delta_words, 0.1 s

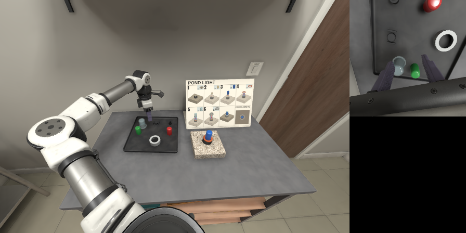R -151 442 533, 1 100 0, 35 0 -94, 57. Base. Head -12 40. Camera 557, 0 64 77, 100 0 0

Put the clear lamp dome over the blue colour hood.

R left 37 down 12 away 14 ccw 1 tipleft 1 B500500500 E501500
